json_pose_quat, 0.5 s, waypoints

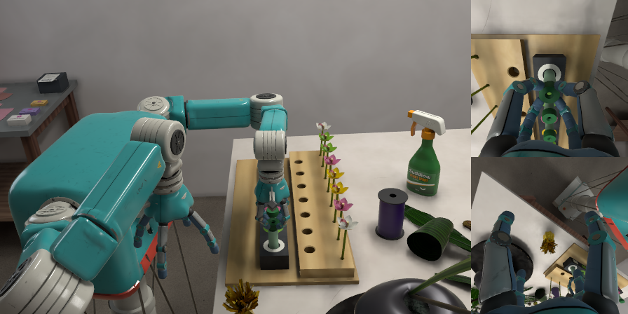R 271 -261 310, 0 0 -100, 0 100 0, 126, tips 0 -73 123, 72 0 123, 0 72 123, -72 0 123. L 396 68 134, -1 0 -100, -59 -81 1, 27, tips 0 19 123, 20 0 123, 0 -21 123, -20 0 123. Base. Camera 562 -931 869, -21 85 -47, 98 20 -7
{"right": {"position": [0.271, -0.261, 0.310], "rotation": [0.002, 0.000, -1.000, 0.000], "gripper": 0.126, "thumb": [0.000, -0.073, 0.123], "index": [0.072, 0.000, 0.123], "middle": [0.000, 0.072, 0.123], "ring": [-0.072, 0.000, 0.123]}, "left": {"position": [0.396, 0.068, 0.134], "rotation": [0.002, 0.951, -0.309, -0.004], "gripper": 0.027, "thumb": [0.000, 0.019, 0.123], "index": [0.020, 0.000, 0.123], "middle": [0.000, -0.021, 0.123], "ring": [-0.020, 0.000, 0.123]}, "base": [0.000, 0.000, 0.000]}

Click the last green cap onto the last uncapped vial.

{"right": {"position": [0.270, -0.261, 0.310]}, "left": {"position": [0.395, 0.066, 0.100], "gripper": 0.011, "thumb": [0.000, -0.005, 0.108], "index": [-0.014, 0.000, 0.100], "middle": [0.000, 0.012, 0.100], "ring": [0.013, 0.000, 0.100]}}
